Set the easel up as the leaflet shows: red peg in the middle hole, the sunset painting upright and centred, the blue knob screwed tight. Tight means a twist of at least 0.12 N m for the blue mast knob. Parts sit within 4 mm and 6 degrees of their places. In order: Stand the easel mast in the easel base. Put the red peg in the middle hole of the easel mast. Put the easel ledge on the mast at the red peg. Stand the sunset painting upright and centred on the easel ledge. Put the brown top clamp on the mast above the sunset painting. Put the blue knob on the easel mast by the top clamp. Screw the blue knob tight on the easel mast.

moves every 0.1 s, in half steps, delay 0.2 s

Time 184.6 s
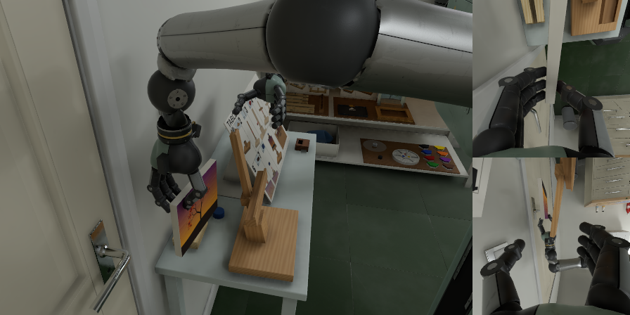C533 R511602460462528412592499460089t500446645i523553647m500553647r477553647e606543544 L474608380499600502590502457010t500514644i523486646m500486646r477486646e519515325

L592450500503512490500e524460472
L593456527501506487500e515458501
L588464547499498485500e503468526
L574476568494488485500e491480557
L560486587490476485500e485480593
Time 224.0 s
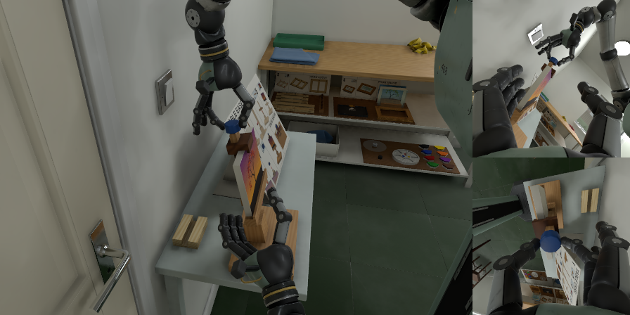C533 R495591426522597495406522527032t500473645i523577645m500523646r477577645e544502466 L504614379472458586570430489090t500555645i523447647m500447647r477448647e594604288

R503500501488450502500m500501500
R503498501481410505500t500497500m500503500e510478486
R503498503477390506500t500495500i500508496m500506500r500508496
R503498503475386507500t500495499i500516492r500516492
R505500502474384505500t500497500i500515492r500515492e513474483
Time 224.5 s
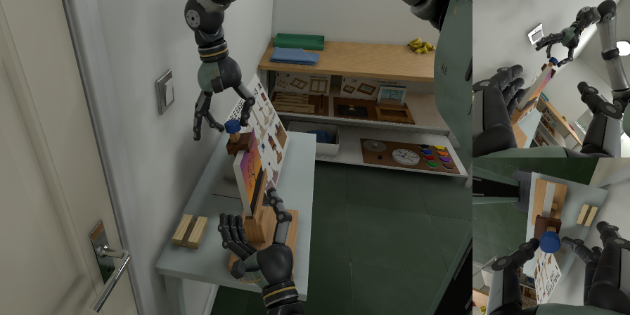C533 R494591426522597495407520470038t500470645i523579644m500526646r477579644e546498464 L504614379472458586570430489090t500555645i523447647m500447647r477448647e594604288

R505498502474384505500t500499500i500515490r500515490
R503496501474388505500t500501500i500509493r500510492
R503498501474386505500i500509492r500508493
R503500503475388507500r500505496
R503498503475388507500i500503497
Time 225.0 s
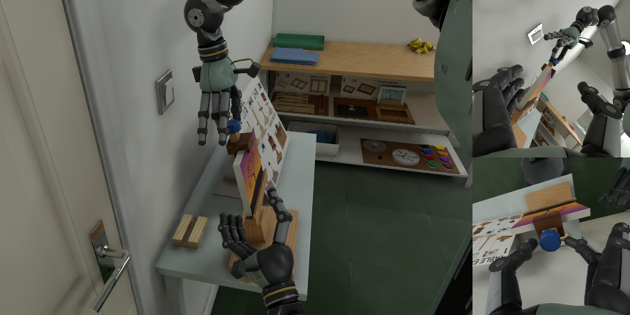C533 R494591426523597495483499402044t500468645i523599632m500530646r477600632e549491460 L504614379472458586570430489090t500555645i523447647m500447647r477448647e594604288

R503498503476390505500e503498490
R504498500476390505500e497506497
R503500501474390505500e496506500
R503500503475388507500e497504499
R503498503475384507500e499504496
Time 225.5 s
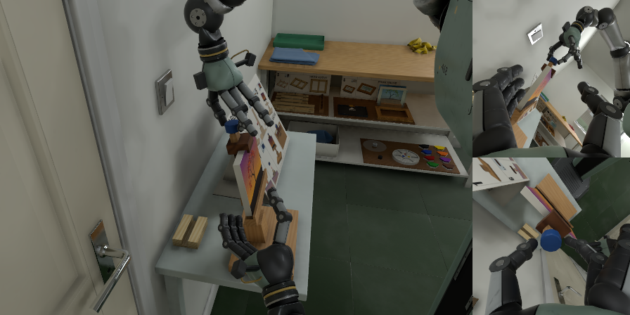C533 R495591426523597495576479439044t500468645i523602629m500530646r477602629e550489459 L504614379472458586570430489090t500555645i523447647m500447647r477448647e594604288

R503498501474386505500e500502494
R503498501474388505500e498504494
R503498501475386507500e497504499
R503498501475386507500e497504499
R505498502474384505500e497502497
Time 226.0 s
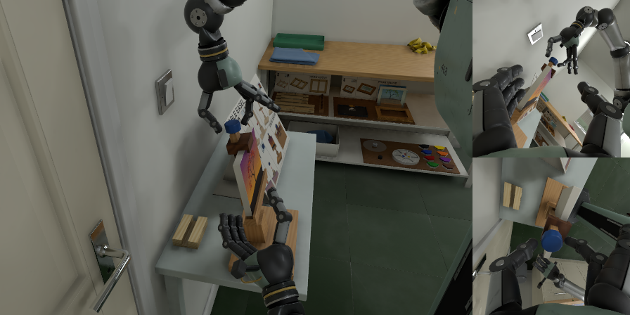C533 R494591426522597496589482543044t500468645i523602629m500530646r477602629e551489459 L504614379472458586570430489090t500555645i523447647m500447647r477448647e594604288

R505500502474386505500e499502496
R503500501475388507500e499502496
R503498501475388507500e499502496
R503496501475386507500e499502498
R503498503475386507500e499502496
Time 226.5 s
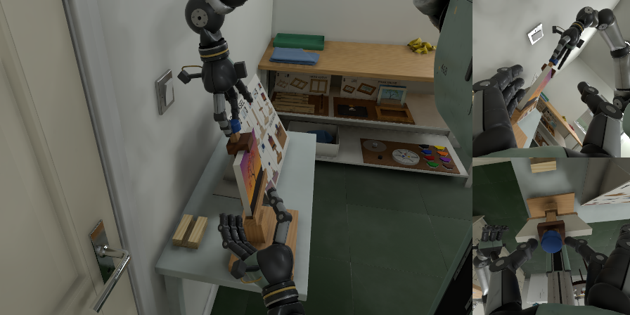C533 R495591426522597495503504600044t500468645i523602629m500530646r477602629e551488459 L504614379472458586570430489090t500555645i523447647m500447647r477448647e594604288

R503498503476392505500t500501500m500499500
R503498503484428504500t500505500m500496500
R503498501494474502500t500508500m500492500
Rt500505500m500496500
Rt500505500m500496500
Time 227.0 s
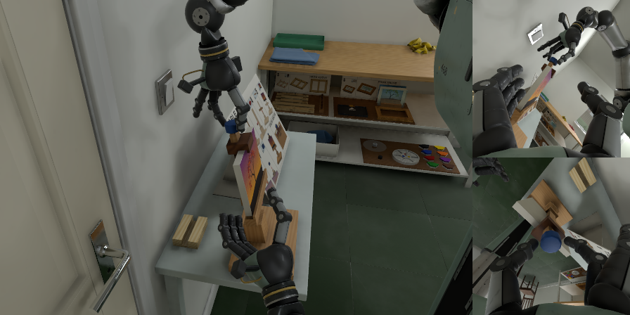C533 R494591426522598495435518573037t500471645i523602629m500526646r477602629e552487457 L504614379472458586570430489090t500555645i523447647m500447647r477448647e594604288

Rt500501500m500499500
Rt500505499i500499501m500492498r500499501
Rt500509497i500495505m500485495r500496503
R505500502500506500500t500513496i500494505m500481494r500493506
R503500501508544499500i500494505e481526518
R503498501519588495500t500513496i500494505m500482494r500494505e470546528
R503498503523612494500i500493505r500493505
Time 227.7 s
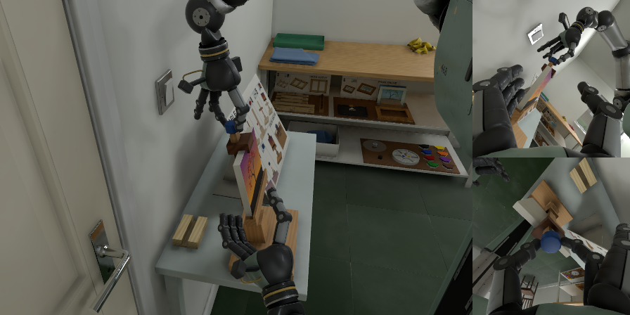C533 R494591426521598495453515587030t500475645i523596634m500522646r477597634e551489460 L504614379472458586570430489090t500555645i523447647m500447647r477448647e594604288

R503500503526616495500r500494505
R503498501526614495500i500494504
R503498501525612493500i500493504r500496502
R503500501525614493500
R503500501526614495500
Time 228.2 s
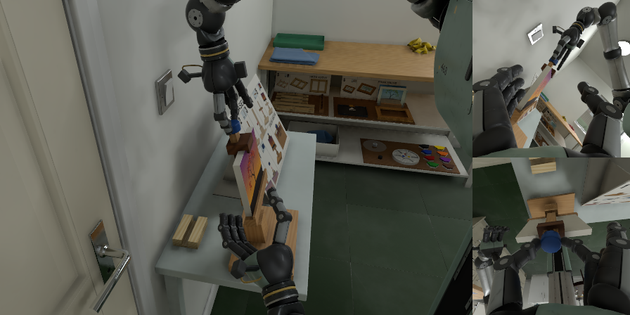C533 R495591426522597495546494589029t500475645i523588640m500522646r477588640e546498464 L504614379472458586571430489090t500555645i523447647m500447647r477448647e594604288

R503500501526614495500i500495502r500503498e492518496
R503500501524610495500e497504492
R503498501524608495500i500495502m500481494e499502492
R501500502523610494500i500496502e497506492
R501500502523612494500e498504494
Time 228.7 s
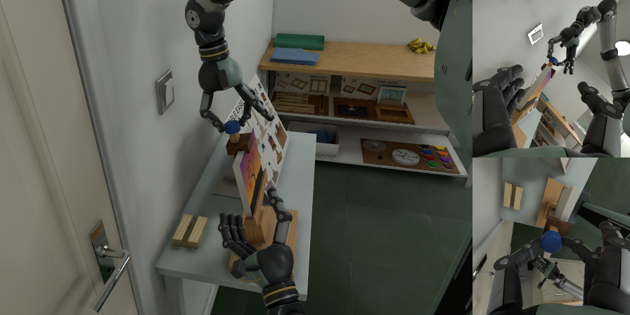C533 R495591426522597496598478502029t500476644i523581644m500523646r477585643e544501465 L504614379472458586571430489090t500555645i523447647m500447647r477448647e594604288

R501500504524610495500e499500496
R501500504524608495500e500500496
R501500502524610495500e497506497
R501500502524610495500e497506497
R501500504524612495500e497504497
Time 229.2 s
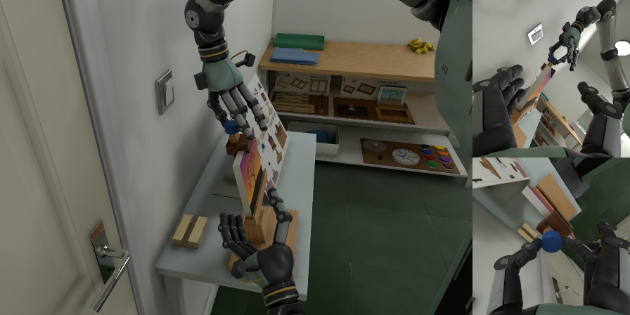C533 R495591426523597495548485414029t500476644i523578645m500523646r477585642e544502465 L504614379472458586570430489090t500555645i523447647m500447647r477448647e594604288

R501500504523610494500e499502496
R501500504523608494500e499502496
R501500504524608495500e499502498
R501500504524610495500e499502498
R501500504524612495500e499502498
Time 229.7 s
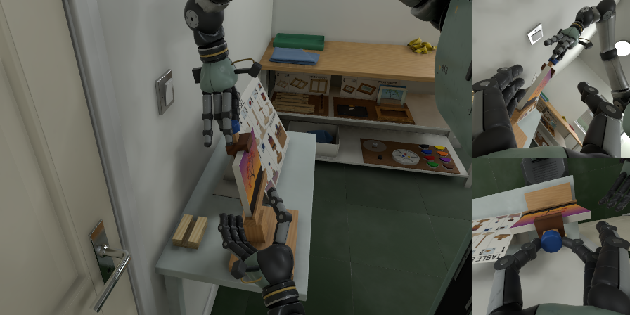C533 R495591426522597495440510420029t500476644i523578645m500523646r477585642e544502466 L504614379472458586571430489090t500555645i523447647m500447647r477448647e594604288

R501500504524610495500e499500496
R501500504524608495500e497504497
R501500504523604494500e499506496
R502500506519590495500e500500494
R502500506512554498500
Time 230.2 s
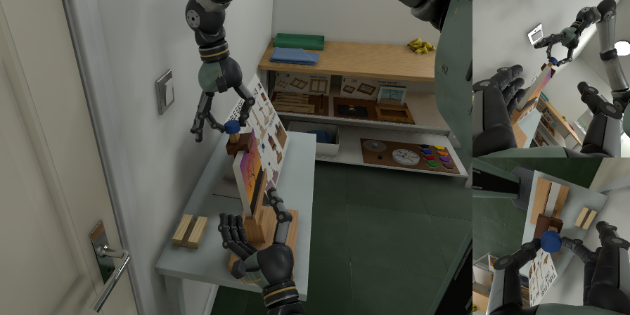C533 R495592426522597495403522502029t500475644i523578645m500522646r477585642e544502466 L504614379472458586570430489090t500555645i523447647m500447647r477448647e594604288

R503500503504520500500
hold
hold
R501500504500500500500t500510497m500486495
Rt500503499m500495499r500501499
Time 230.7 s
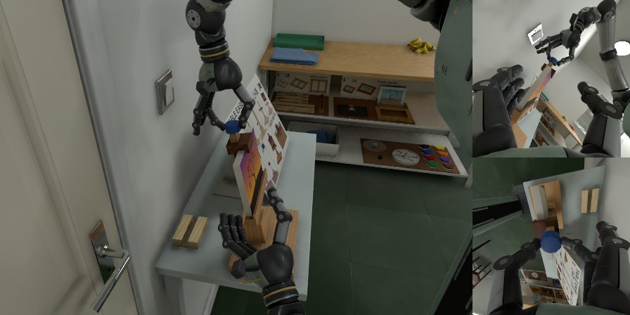C533 R495592426522597495406522527029t500475644i523578645m500522646r477585642e544502467 L504614379472458586570430489090t500555645i523447647m500447647r477448647e594604288

Rt500499500m500501500r500501500
R503500503498492501500
R503500503488452502500m500501500r500502499
R503498503481408505500t500499500m500501500e510476486
R503498501477390506500t500498500i500503499m500504500r500502499
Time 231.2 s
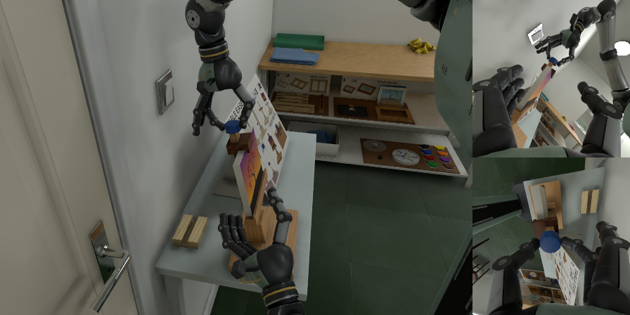C533 R494592426522597495402522501033t500473645i523578645m500523646r477586642e544501466 L504614379472458586570430489090t500555645i523447647m500447647r477448647e594604288

R504498500474386505500t500495500i500510495m500506500r500506496
R503500501474388505500t500495500i500514492r500507495e513474483
R503500503474386505500t500497500i500514492r500511491
R505498502475386507500t500499500i500513491r500507494
R504498500475386507500i500511491m500501500r500507495
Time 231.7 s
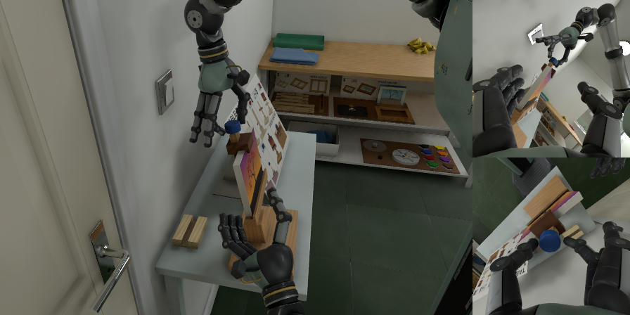C533 R494592426523597495453506412043t500468645i523593637m500529646r477592638e548493462 L504614379472458586570430489090t500555645i523447647m500447647r477448647e594604288

R503496503474388505500i500505495
R503496503474390505500i500506495r500504497
R503498503477390506500i500506495r500504497e503498490
R503500501477390506500r500504497e496508495
R503500501474390505500r500504496e495506498
